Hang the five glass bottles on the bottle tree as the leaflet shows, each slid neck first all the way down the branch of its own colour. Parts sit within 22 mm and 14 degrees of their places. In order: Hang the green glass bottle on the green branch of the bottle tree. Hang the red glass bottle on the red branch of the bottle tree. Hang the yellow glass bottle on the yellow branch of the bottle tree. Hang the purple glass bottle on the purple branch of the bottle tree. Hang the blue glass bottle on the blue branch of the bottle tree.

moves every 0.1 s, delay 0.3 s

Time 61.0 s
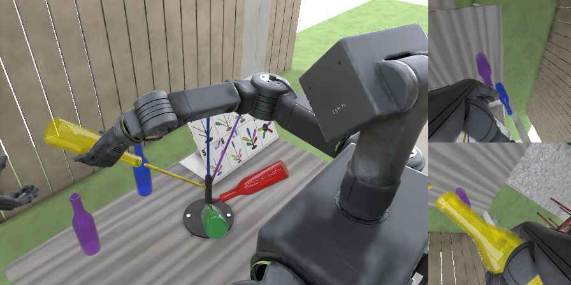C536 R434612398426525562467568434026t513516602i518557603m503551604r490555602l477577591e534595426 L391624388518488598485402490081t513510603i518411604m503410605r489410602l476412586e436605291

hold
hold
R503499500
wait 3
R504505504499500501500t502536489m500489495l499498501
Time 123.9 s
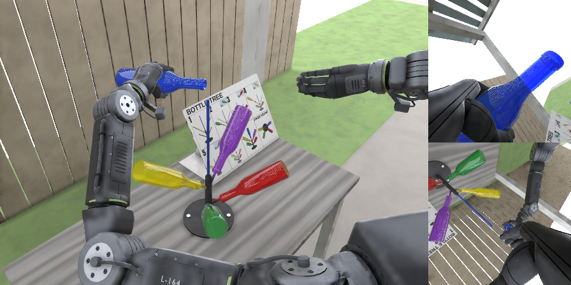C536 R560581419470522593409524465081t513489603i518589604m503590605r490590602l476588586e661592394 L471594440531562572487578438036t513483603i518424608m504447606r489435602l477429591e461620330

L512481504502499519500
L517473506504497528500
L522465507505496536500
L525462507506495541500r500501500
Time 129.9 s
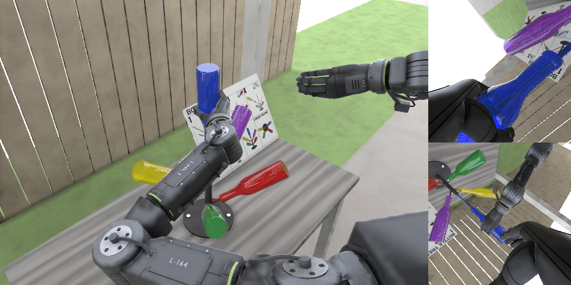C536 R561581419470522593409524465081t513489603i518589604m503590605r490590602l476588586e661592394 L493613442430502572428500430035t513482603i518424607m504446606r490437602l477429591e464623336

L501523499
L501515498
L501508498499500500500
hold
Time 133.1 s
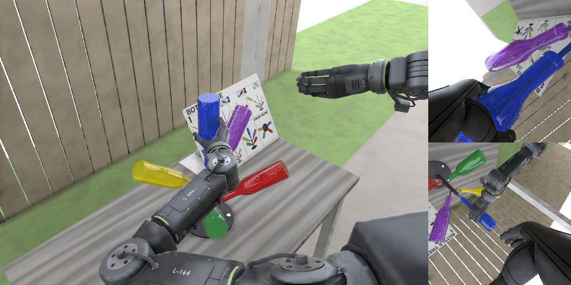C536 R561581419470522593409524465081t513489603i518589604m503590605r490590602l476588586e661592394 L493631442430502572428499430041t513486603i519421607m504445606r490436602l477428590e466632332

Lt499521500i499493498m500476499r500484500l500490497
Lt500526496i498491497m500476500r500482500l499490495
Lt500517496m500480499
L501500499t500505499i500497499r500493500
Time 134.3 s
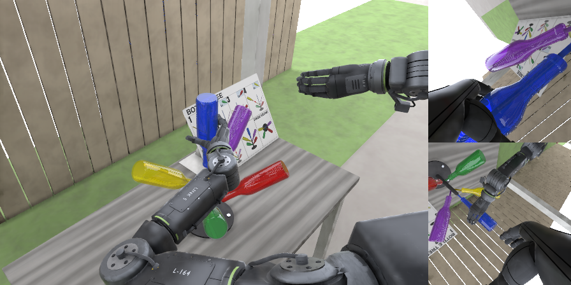C536 R561581419470522593409524465081t513489603i518589604m503590605r490590602l476588586e661592394 L494631442430502572428499430081t512511603i518410604m504410605r489410602l477414587e466632332

L501499498
hold
hold
hold
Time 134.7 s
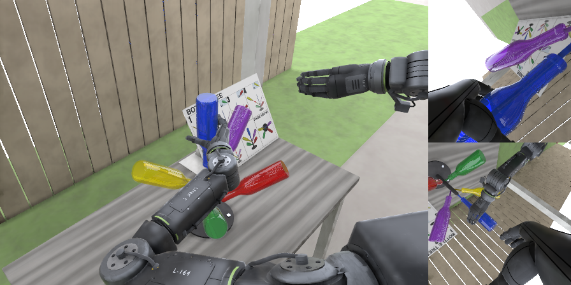C536 R561581419470522593409524465081t513489603i518589604m503590605r490590602l476588586e661592394 L494631442430502572428499430081t512511603i518410604m504410605r489410602l477414587e466632332

L501500499
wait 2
L508499492
L517499484
L531498469
L544499458
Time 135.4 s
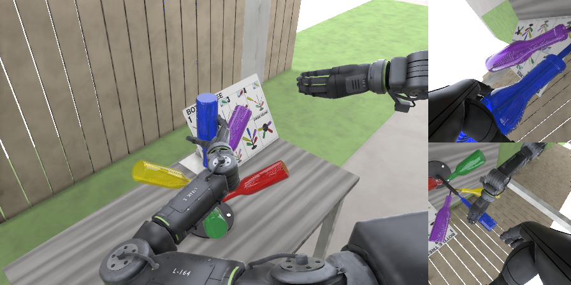C536 R561581419470522593409524465081t513489603i518589604m503590605r490590602l476588586e661592394 L494631441430502572428499430081t512511603i518410604m504410605r489410602l477414587e466632332

L556507459
L561517467
L553520480501500500500e525527517
L540516489e521521514
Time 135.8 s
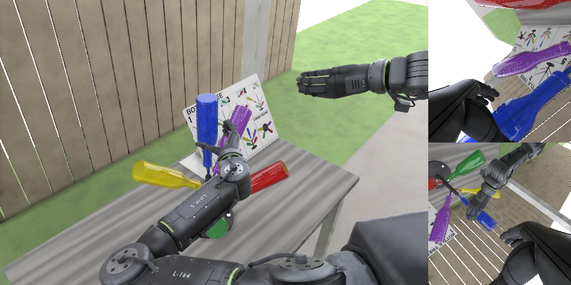C536 R561581419470522593409524465081t513489603i518589604m503590605r490590602l476588586e661592394 L502631433430502572428499430081t512511603i518410604m504410605r489410602l477414587e466634330

L522509495
L510504497
hold
hold
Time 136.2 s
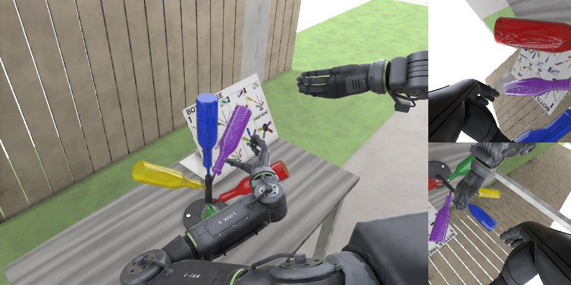C536 R561581419470522593409524465081t513489603i518589604m503590605r490590602l476588586e661592395 L520637424430502572428500430081t512511603i518410604m504410605r489410602l477414587e474643334

hold
hold
hold
hold
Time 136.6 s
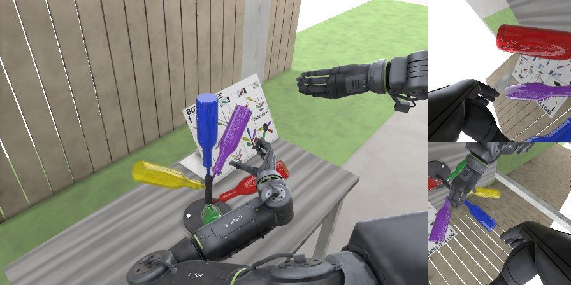C536 R561581419470522593409524465081t513489603i518589604m503590605r490590602l476588586e661592394 L523638424430502572428500430081t512511603i518410604m504410605r489410602l477414587e475644335

hold
L500500499
hold
hold
L500499499
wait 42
B496498500
B485494500
B471488500
B458483500
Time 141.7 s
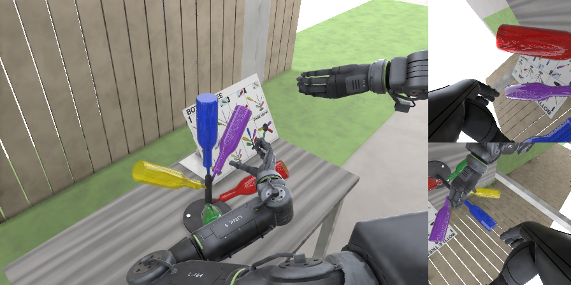C536 R561581419470522593409524465081t513489603i518589604m503590605r490590602l476588586e661592395 L522638424430502572428500430081t512511603i518410604m504410605r489410602l477414587e475644335

B450480500
B447479500
B449479500
B456482501
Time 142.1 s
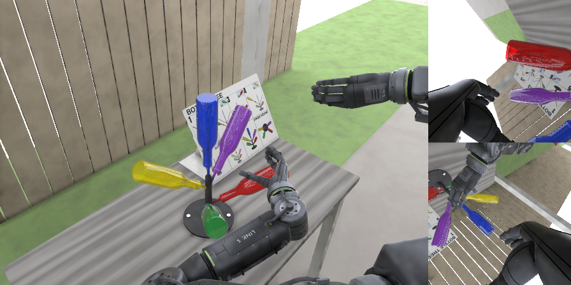C536 R567581410470523593410525465081t513489603i518589604m503590605r490590602l476588586e668592385 L528638414430502572428500430081t512511603i518410604m504410605r489410602l477414587e482644325

B467486501
B480492500
hold
hold
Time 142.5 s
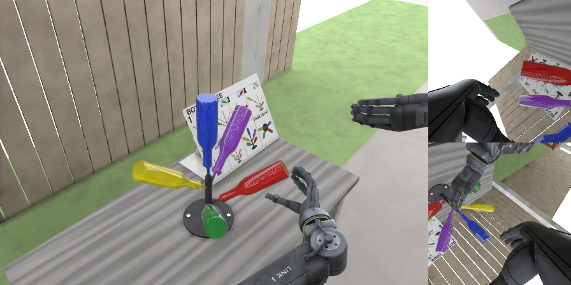C536 R580580389470522593409524465081t513489603i518589604m503590605r490590602l476588586e680592365 L542638394430501572428500430081t512511603i518410604m504410605r489410602l477414587e494644306

hold
hold
hold
hold
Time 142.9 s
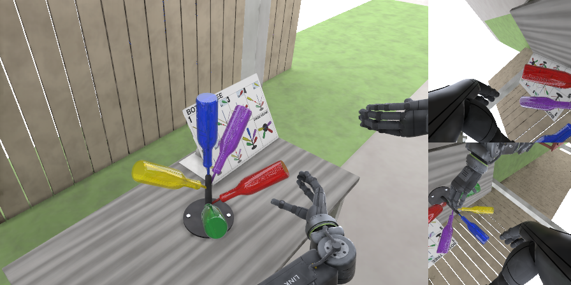C536 R583581386470522593410524465081t513489603i518589604m503590605r490590602l476588586e683592361 L544638390430502572428500430081t512511603i518410604m504410605r489410602l477414587e497644301

hold
hold
hold
hold
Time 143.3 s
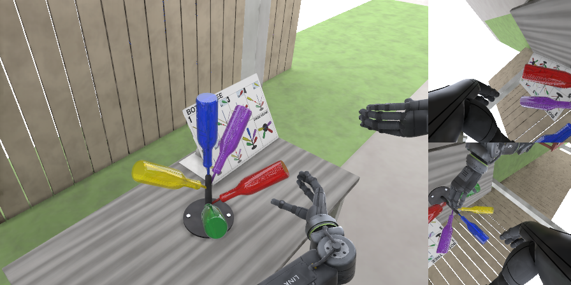C536 R583580385470522593409524465081t513489603i518589604m503590605r490590602l476588586e683592361 L545638390430502572428500430081t512511603i518410604m504410605r489410602l477414587e497644301

hold
hold
hold
hold
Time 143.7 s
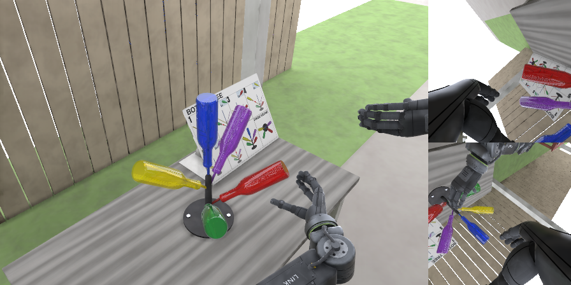C536 R583581385470522593409524465081t513489603i518589604m503590605r490590602l476588586e683592361 L544638390430502572428500430081t512511603i518410604m504410605r489410602l477414587e497644301

hold
hold
hold
hold
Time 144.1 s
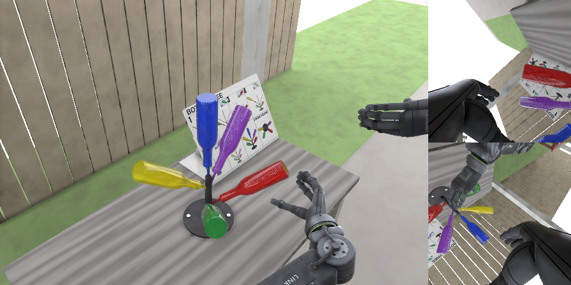C536 R583581385470522593409524465081t513489603i518589604m503590605r490590602l476588586e683592361 L544638390430502572428500430081t512511603i518410604m504410605r489410602l477414587e497644301

hold
hold
hold
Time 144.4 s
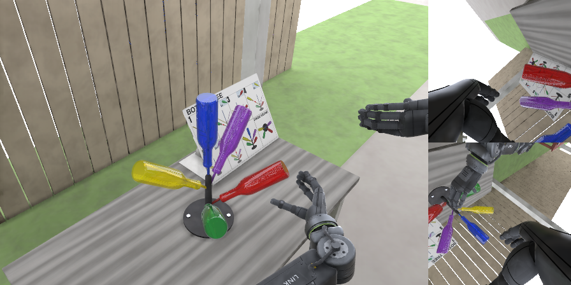C536 R583581385470522593409524465081t513489603i518589604m503590605r490590602l476588586e683592361 L544638390430502572428500430081t512511603i518410604m504410605r489410602l477414587e497644301

hold
hold
hold
hold
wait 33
done
